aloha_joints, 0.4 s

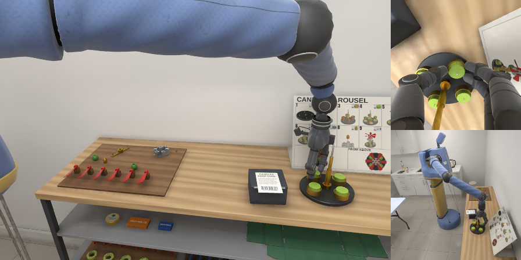R joints 83 46 -113 49 -63 13 109, 882 -670 54, 1 -1 -100, 98 -18 1, 37, tips 0 -30 176, 15 29 178, -15 28 178. Torso joints 902. Base. Camera -92 -703 638, 80 43 -41, 45 -89 -5
[1.440, 0.800, -1.981, 0.863, -1.107, 0.233, 1.899, 0.24, 0.000, -0.030, 0.176, 0.015, 0.029, 0.178, -0.015, 0.028, 0.178, 0.902, 0.000, 0.000, 0.000]

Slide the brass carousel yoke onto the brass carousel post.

[1.465, 0.817, -1.973, 0.897, -1.131, 0.221, 1.900, 0.26, 0.000, -0.031, 0.176, 0.015, 0.030, 0.178, -0.015, 0.031, 0.178, 0.903, 0.000, 0.000, 0.000]
